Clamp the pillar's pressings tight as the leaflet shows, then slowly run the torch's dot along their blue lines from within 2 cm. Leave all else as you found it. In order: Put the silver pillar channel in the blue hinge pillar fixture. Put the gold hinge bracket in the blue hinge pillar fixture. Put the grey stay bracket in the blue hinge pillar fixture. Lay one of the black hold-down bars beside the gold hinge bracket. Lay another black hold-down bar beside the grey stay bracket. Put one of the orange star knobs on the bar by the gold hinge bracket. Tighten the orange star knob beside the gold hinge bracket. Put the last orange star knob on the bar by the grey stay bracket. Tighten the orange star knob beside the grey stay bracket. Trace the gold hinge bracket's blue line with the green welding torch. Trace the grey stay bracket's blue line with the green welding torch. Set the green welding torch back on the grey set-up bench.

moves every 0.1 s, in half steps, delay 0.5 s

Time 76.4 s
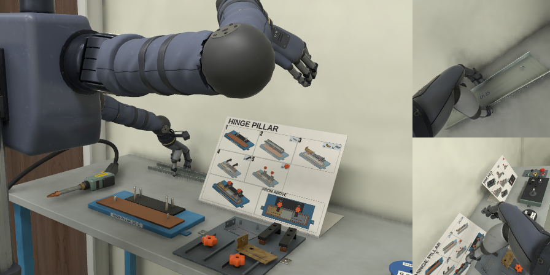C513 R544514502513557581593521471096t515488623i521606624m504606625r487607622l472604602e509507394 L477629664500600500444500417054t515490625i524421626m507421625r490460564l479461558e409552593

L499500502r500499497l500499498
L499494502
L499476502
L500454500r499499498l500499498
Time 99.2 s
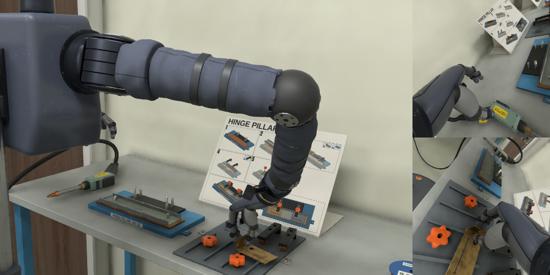C513 R525624508500600500431500573012t515533624i524559626m506561625r490540566l478539560e535524434 L409589622527596491406524478074t515498625i523409625m507409625r490460566l478461559e311516588

Rt500506498i499496499m500498498
Rt502516493i497491496m499494495r500500497l501500498
Rt503526487i496486493m499489492
Rt503527487i496485493r500500497l501501497
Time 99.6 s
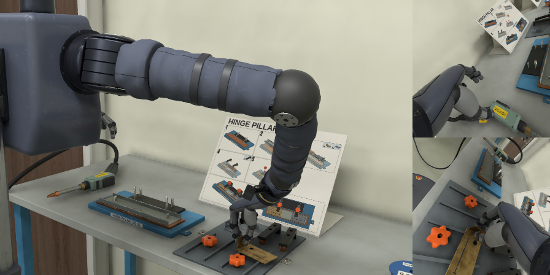C513 R525624508500600500431500573002t515537624i524553626m506555626r490540566l478539560e535524434 L409589622527596491406524478074t515498625i523409625m507409625r490460566l478461559e311516588

Rm499489494r500500497
Rr500500497l501500497
Rr500500497l500500498
Rr500500497l500500498
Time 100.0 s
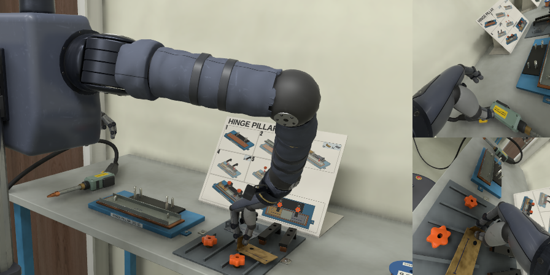C513 R525624508500600500431500573000t515539624i523551626m506552624r490540565l479539559e535524434 L409589622527596491406524478074t515498625i523409625m507409625r490460566l478461559e311516588

Rm500489495r500501497l500500498
hold
R500496500r500501498l500501498
R500490500
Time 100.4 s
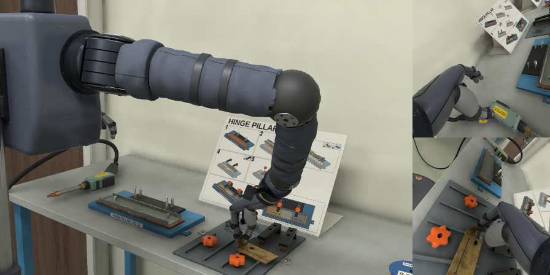C513 R525624508500600500431500573000t515540623i522551625m505552624r490540561l479540555e535524434 L409589622527596491406524478074t515498625i523409625m507409625r490460566l478461559e311516588

R500476500e501480494
R494462504r500501499l500501499
R469460520499498497500e500482496
R443470536498496495500e504492513
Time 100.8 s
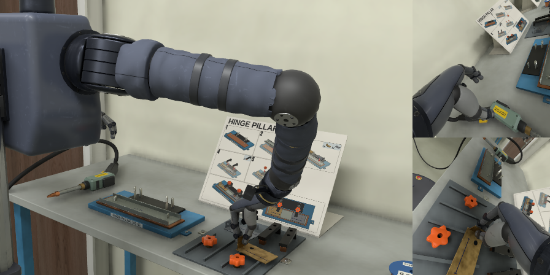C513 R525624508500600500431500573000t515540623i522551625m507552624r490541558l479540553e535524434 L409589622527596491406524478074t515498625i523409625m507409625r490460566l478461559e311516588

R426482552499496493500r499501499e511494539
R418492559499496493500e514502556
R413494561501496494500e512510565
R411494560501496494500e510512573
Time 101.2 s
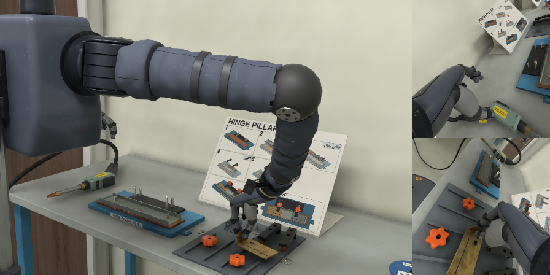C513 R524618509500600500431500573000t515540623i522551625m507552624r490541557l478541552e535520433 L409589622527596490406524478074t515498625i523409625m507409625r490460566l478461559e311516588

R412494558501496494500e506516580
R414496559499496493500e503526578
R414496559499496493500e495542576
R414496559501496494500e487558570
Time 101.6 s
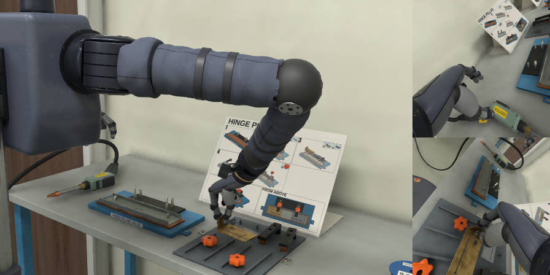C513 R508615520506600500429504570000t515540623i522551625m507552624r490542556l478542551e538520444 L409589622527596490406524478074t515498625i523409625m507409625r490460566l478461559e311516588

R415494557501496494500e478572565
R415494557501496494500e465594559
R414494559501496494500e450612553
R414496559501496494500e436614555
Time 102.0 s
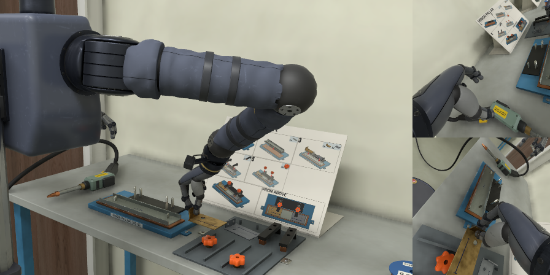C513 R489614533511599500427508568000t515540623i522551625m507552624r489542556l478542551e538526461 L409589622527596491406524478074t515498625i523409625m507409625r490460566l478461559e311516588

R414496559499496493500e427598564
R414496559499496493500e422580570
R414496559502496492500e414568571
R412496558502496492500e407560567
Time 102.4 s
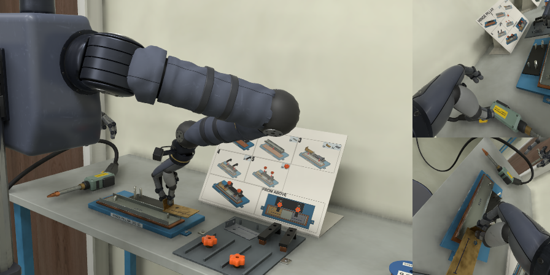C513 R470613546515599500425511565000t515540623i522551625m507552624r489542556l478542551e531546475 L409589622527596491406524478074t515498625i523409625m507409625r490460566l478461559e311516588

R413494556501496494500e411538573
R415494557501496494500e422512577
R418496555501496494500e428496575
R428500549501496494500e434490563
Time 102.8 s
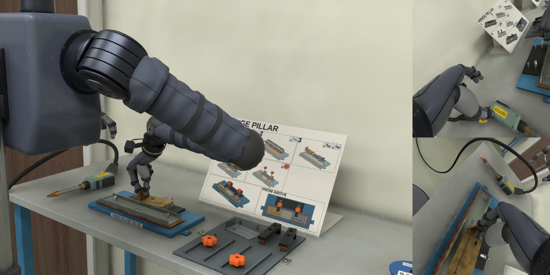C513 R452612559520598500424515563000t515540624i522551625m507552624r489542556l478542551e513564489 L409589623527596491406524478074t515498625i523409625m507409625r490460566l478461559e311516588

R453512530500496496500
R479520514
R496516503
R501506498
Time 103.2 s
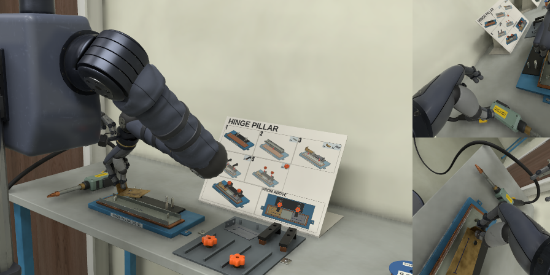C513 R433611572525597501423519561000t515540624i522551625m507552624r489542556l478542551e495569505 L409589622527596491406524478074t515498625i523409625m507409625r490460566l478461559e311516588

hold
hold
R500500500502500501500
R502502501504500506500
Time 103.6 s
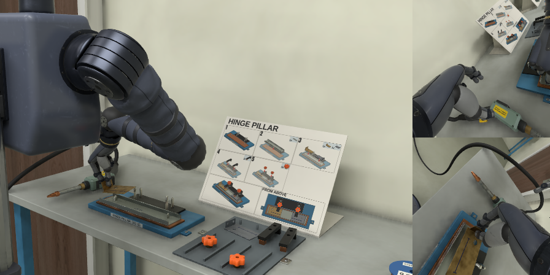C513 R424614578527596501422521559000t515540624i522551625m507552624r489542556l478542551e488569510 L409589623527596490406524478074t515498625i523409625m507409625r490460566l478461559e311516588

R503506499508500511500
R503508499
R500508500503500504500
R500508500
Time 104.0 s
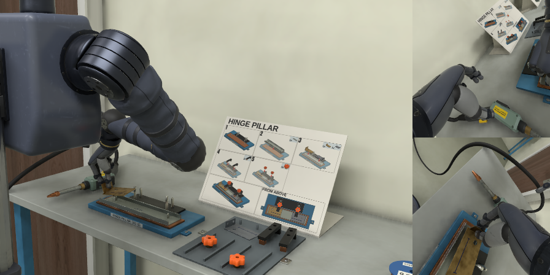C513 R424615578527596502422521559000t515540624i522551625m507552624r489542556l478542551e489569510 L409589623527596490406524478074t515498625i523409625m507409625r490460566l478461559e311516588

R500508500
R499506497t505527487r500501500
R497504496
R499504497
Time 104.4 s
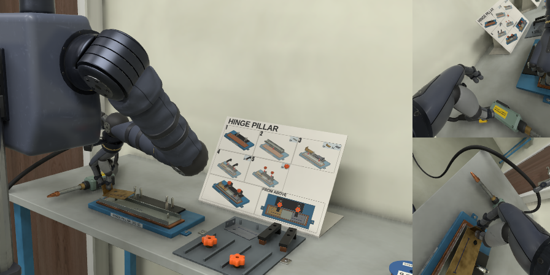C513 R425616578522597505421514560000t515540624i522551625m507552624r489542556l478542551e490571507 L409589622527596491406524478074t515498625i523409625m507409625r490460566l478461559e311516588

R499506497
R501506498
R500506500
R500504500496502503500
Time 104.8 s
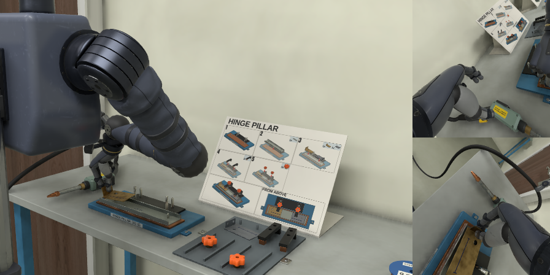C513 R424618578521598505421514560000t515540624i522551625m507552624r490543556l478542551e490572506 L409589623527596490406524478074t515498625i523409625m507409625r490460566l478461559e311516588

R502504501495502506500
R504504502493500510500
R505504503489500512500
R507502504490502515500
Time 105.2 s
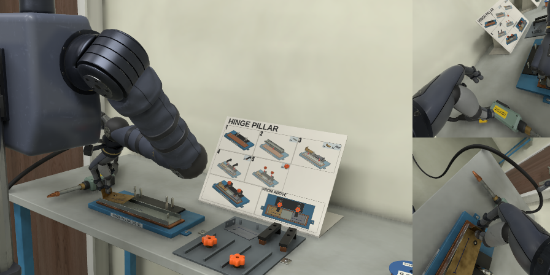C513 R424619577521598505421514560000t515540624i522551625m507552624r490543556l478542551e490572505 L409589623527596490406524478074t515498625i523409625m507409625r490460566l478461559e311516588

R505502503494502517500
R505504498498500517500
R504502497503500515500
R505502498507500513500
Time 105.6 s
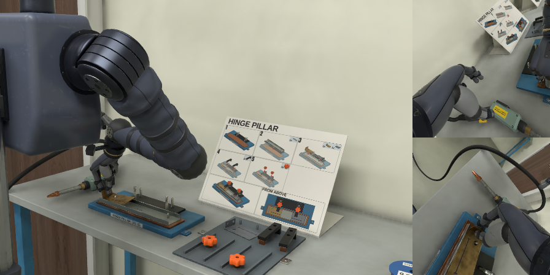C513 R424620578516599501421512560000t515540624i522551625m507552624r490543556l478542551e490572505 L409589622527596491406524478074t515498625i523409625m507409625r490460566l478461559e311516588

R506502496508500511500
hold
hold
Rt503520491i498489495m498491495
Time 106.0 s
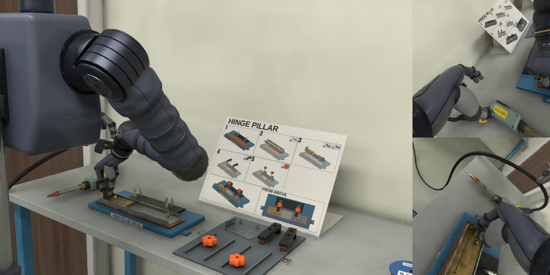C513 R425621578504600497420505560000t515540624i522551625m507552624r490543556l478542551e491574502 L409589623527596490406524478074t515498625i523409625m507409625r490460566l478461559e311516588

R501502498t501507498i500496499m499497499
Rt500499500i500501500m500501500
Rt500498500i500502500m501502500
Rt500497499i500505500m501503499
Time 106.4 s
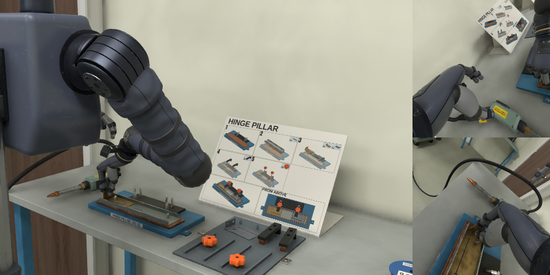C513 R425621578497600501420497560000t515540623i522551625m507552624r490543556l478542551e492575499 L409589623527596490406524478074t515498625i523409625m507409625r490460566l478461559e311516588

Rt500496500m500504500
Rt500491501i500511500m500511500r500498503l501498502
Rt500494501i500508500m499509501r500499503l501498503
Rt500496501i501506500r500498507l501498506
Rt500497500r500500504
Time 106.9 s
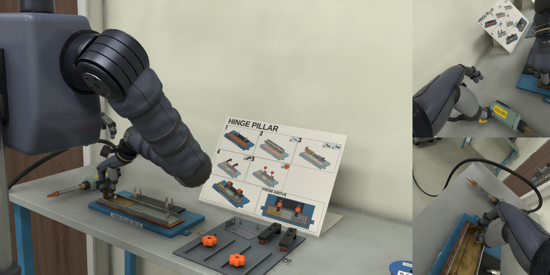C513 R426622578497600501420497560002t515538623i522555626m508555625r490543556l478542551e492575499 L409589622527596490406524478074t515498625i523409625m507409625r490460566l478461559e311516588

Rm499500500r500500503
Rt500497500r500500502l500500502
Rr500500502
R500498500t499498501r500500502l500500502e505496503
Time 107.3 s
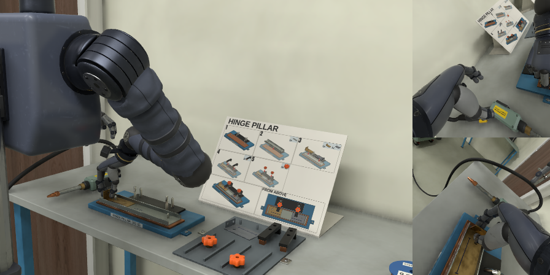C513 R426622578498600501420497560018t515531624i523564626m507564625r490541560l479539555e492575499 L409589622527596490406524478074t515498625i523409625m507409625r490460566l478461559e311516588

R500494500e507494504
R500480500r500499501
R503462499r500499501
R519442494t500501500
R539436486500502500500
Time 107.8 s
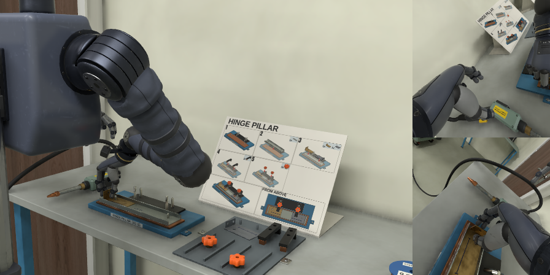C513 R426622578497600501420497560021t516529624i524565626m506565625r490541564l478539559e493575500 L409589622527596491406524478074t515498625i523409625m507409625r490460566l478461559e311516588

R565456475500504500500
R584482467498504499500
R596498462498504499500e561484442
R598500462500504500500
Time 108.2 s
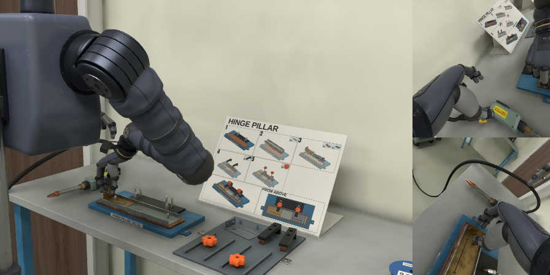C513 R426616577497600501420497560022t515528625i524565626m506565625r490540566l478539560e496573500 L409589623527596490406524478074t515498625i523409625m507409625r490460566l478461559e311516588

R597500464498506499500
R595500463
R595500463498504499500
R595500463498506499500
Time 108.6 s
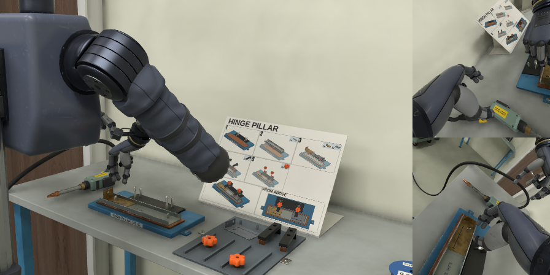C513 R441608572498600501422498562021t515529625i524565626m506565625r490540566l478539560e508569491 L409589622527596490406524478074t515498625i523409625m507409625r490460566l478461559e311516588

R595502463
R597502464498504499500
R597500464499506497500
R595500463
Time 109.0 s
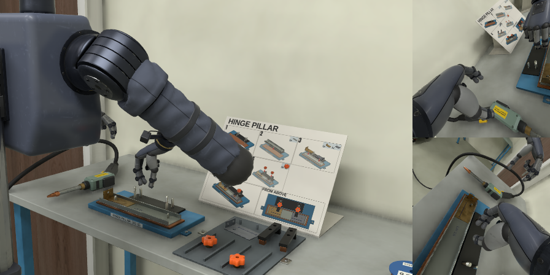C513 R462608564499600501424498565021t515529625i524565626m506565625r490540566l478539560e518566477 L409589622527596490406524478074t515498625i523409625m507409625r490460566l478461559e311516588

R595500463498504499500e523470451
R597500464498506499500
R597500464
R592506464500504500500
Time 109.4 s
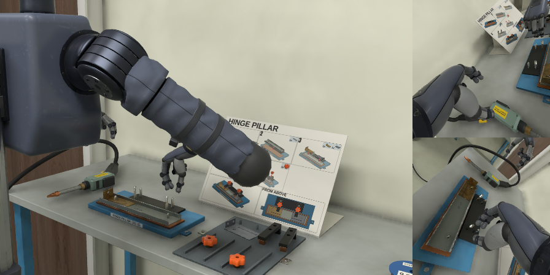C513 R483608556499600500426499568021t515529625i524565626m506565625r490540566l478539560e524561464 L409589622527596490406524478074t515498625i523409625m507409625r490460566l478461559e311516588

R576526469500504500500
R554544478
R528548490499502497500
R508538497
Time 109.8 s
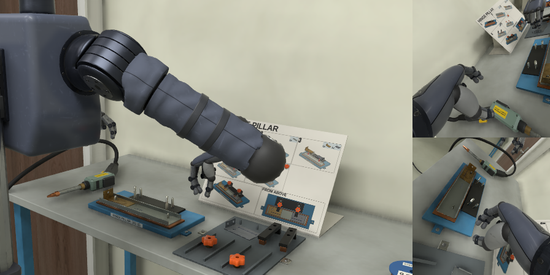C513 R504608548500600500429500570021t515529625i524565626m506565625r490540566l478539560e528555454 L409589622527596490406524478074t515498625i523409625m507409625r490460566l478461559e311516588

R500520500
R498506499
hold
hold
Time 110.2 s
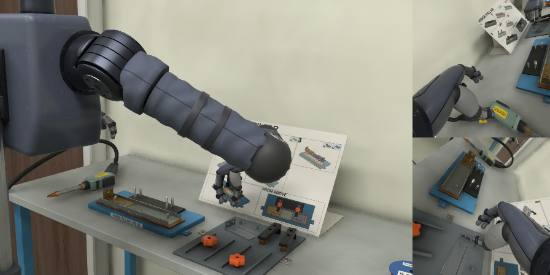C513 R519614542500600500430500572021t515529625i524565626m506565625r490540566l478539560e527555450 L409589622527596491406524478074t515498625i523409625m507409625r490460566l478461559e311516588

R500512500
R499524502499498502500
R499532502
R501534503502500501500
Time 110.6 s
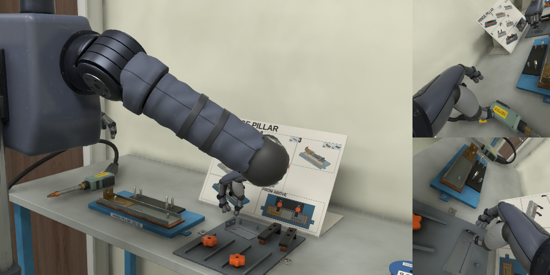C513 R519618542501600500431501572021t515529625i524565626m506565625r490540566l478539560e527556450 L409589622527596491406524478074t515498625i523409625m507409625r490460566l478461559e311516588

R499530502
R500522500
R500512500
R500504500
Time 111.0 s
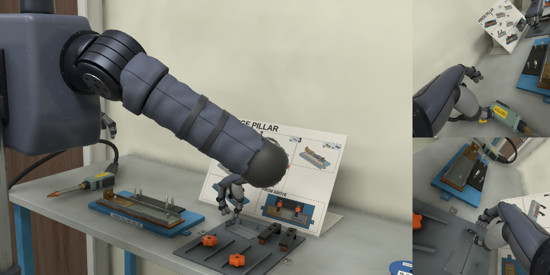C513 R519621542500600499430501572021t515529625i524565626m506565625r490540566l478539560e526558452 L409589622527596491406524478074t515498625i523409625m507409625r490460566l478461559e311516588

hold
Rt500501499
Rt500505499i500494499m500496500
Rt500506500i500493500m500495500
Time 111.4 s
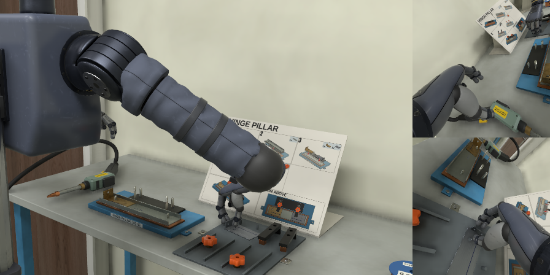C513 R519627542500600500430500572021t515529625i524565626m506565625r490540566l478539560e525560452 L409589622527596491406524478074t515498625i523409625m507409625r490460566l478461559e311516588

R498502499t500504500i500494500m500495500
Rt500504500i500495500m500495500
Rt500505500i500494500m500495500
Ri500494500m500495500
Rt500506500i500495500m500495500
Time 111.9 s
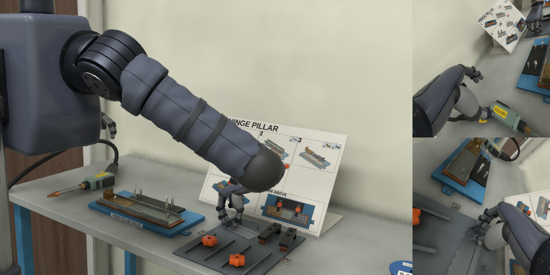C513 R520627542500600500430500572017t515530624i524562625m506563625r490540566l478539560e525560452 L409589622527596491406524478074t515498625i523409625m507409625r490460566l478461559e311516588

Rt500507499i500498499m500495500
Rt500507500
Rt501506498i499494498m500497498
Rt502517493i498490496m499493495r500500498l501500498
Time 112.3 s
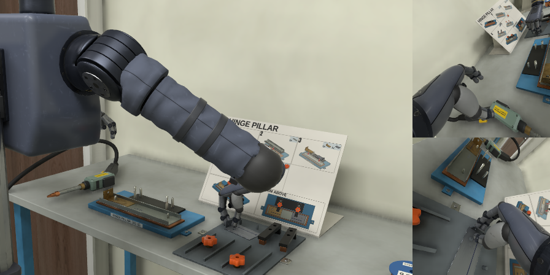C513 R519627542500600500430500572007t515534625i524555626m506556625r490540566l478539560e525560452 L409589622527596491406524478074t515498625i523409625m507409625r490460566l478461559e311516588

Rt503528487i496486494m499488493r500500497
Rt504531485i495485494m499488493l501501497
Ri495487494r500500497
Rr500500497l501500497
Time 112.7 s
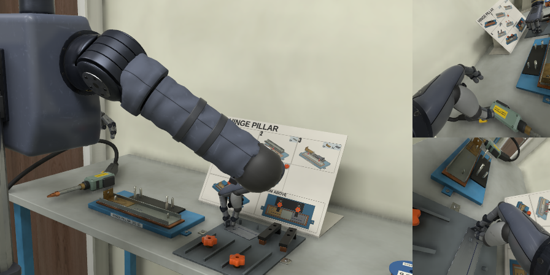C513 R519627542500600500430500572000t515538626i524551626m506552626r490540566l478539560e525560452 L409589622527596491406524478074t515498625i523409625m507409625r490460566l478461559e311516588

Rt504530486l500500498
Ri500484493r500500497l500500498
Rl500500498
R500498500
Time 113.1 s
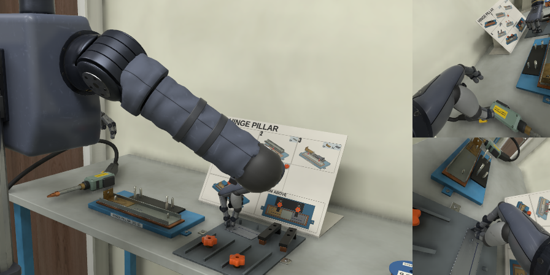C513 R519627542500600500430500572000t515538625i524549625m507551624r490540563l479539557e525560452 L409589622527596491406524478074t515498625i523409625m507409625r490460566l478461559e311516588

R500492500t504529486r500501498l500501498
R502476501
R500456500500498500500
R496430500498492499500i501484493r500501499l500501499
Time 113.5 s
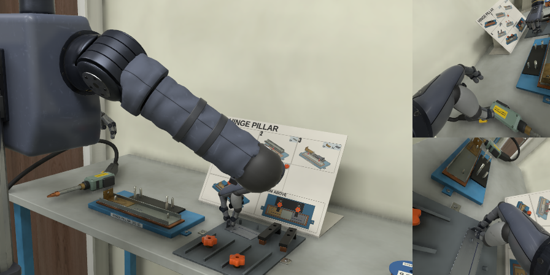C513 R519627542500600500430500572000t514539624i518550625m508551624r490540559l479540554e525560452 L409589622527596491406524478074t515498625i523409625m507409625r490460566l478461559e311516588

R493414501498484499500
R488430501498470499500
R483458498496458500500t503530486i499485494r499501499
R478482500496454500500
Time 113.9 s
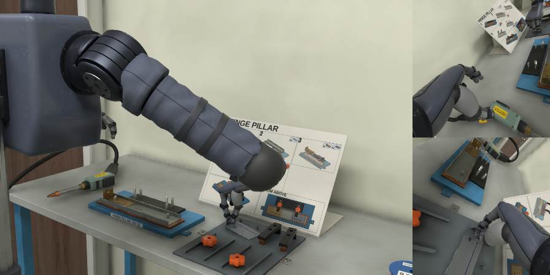C513 R519622542500600500430500571000t515539624i518550625m508550624r490541557l478541552e526558451 L409589622527596490406524478074t515498625i523409625m507409625r490460566l478461559e311516588

R479494501496452498500
R479500498496452498500
R479500498496452498500
R479498498496452498500
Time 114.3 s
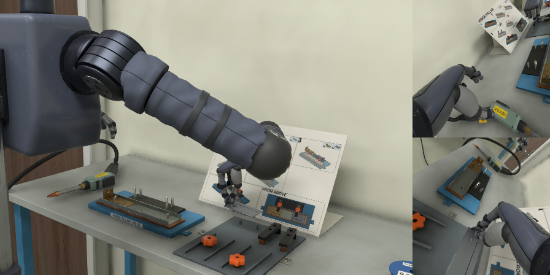C513 R517608542501600499416502555000t515539624i521551626m508550624r490542557l478541551e529553455 L409589622527596491406524478074t515498625i523409625m507409625r490460566l478461559e311516588

R479498498495452497500
R479500498496452495500
R480500499497452496500t502530485i499486494
R479500498497452496500
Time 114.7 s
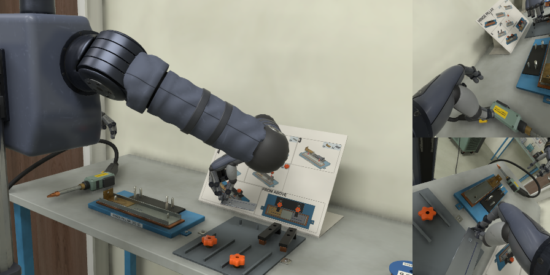C513 R512608542503600497402504522000t515539624i521550626m508550624r489542556l478541551e529553464 L409589622527596491406524478074t515498625i523409625m507409625r490460566l478461559e311516588

R479498498497452496500i498490495m497488493
R479498498499452497500i497498499m497486492
R479498498499452497500
R477500497500452496500t505529486i497493497m498486492e499480533
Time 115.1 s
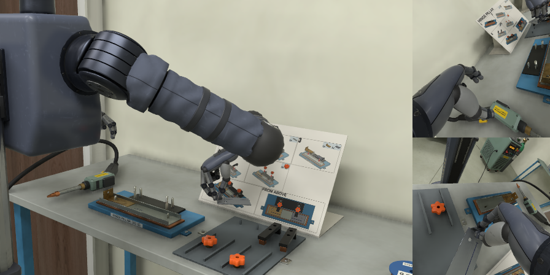C513 R508608541507600497401506485000t515539624i523550625m508551624r489542556l478541551e528552473 L409589623527596491406524478074t515498625i523409625m507409625r490460566l478461559e311516588

R479500498500452496500t505527487i496488495m501488494e502472532
R479498498500454496500m500487493e503468533
R479498498500454496500i496489496m496484491e503464533
R479498496500452496500e502464532
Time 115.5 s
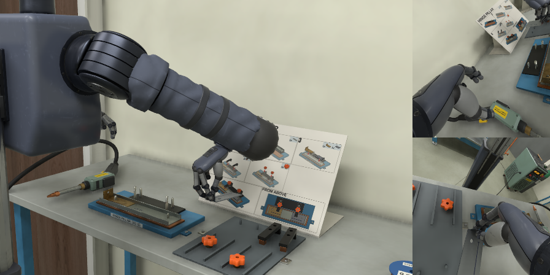C513 R503607541510600499414508450000t513541623i525551626m505552625r489542556l478541551e526552481 L409589622527596491406524478074t515498625i523409625m507409625r490460566l478461559e311516588

R479500496501452498500e496476529
R479500496501452498500t505528486m499486492e496472529
R479498496502452496500i496491496m499487493e497472528
R479498496502452496500m501489494e495474527
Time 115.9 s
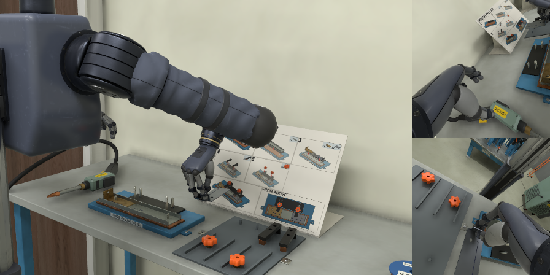C513 R499608541513599503437511423000t514540624i526550626m509553625r489542556l478541551e527545488 L409589622527596490406524478074t515498625i523409625m507409625r490460566l478461559e311516588

R479500496502454496500i496489495m502490495e495468527
R479498496504454497500m499487493e494472526
R479498496504452497500m498485492
R479500496504452497500i495490496m498485491
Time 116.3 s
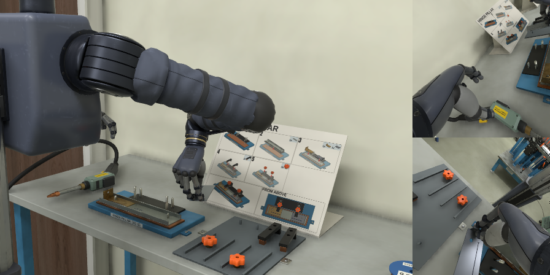C513 R494608540513599509469513406000t513540624i525550626m503551625r489542556l478541551e526538494 L409589622527596490406524478074t515498625i523409625m507409625r490460566l478461559e311516588

R481500497503452499500
R482498495503452499500t506528486m499486492
R481498497504452497500t506528487i495488495m501489494
R481500497505454498500
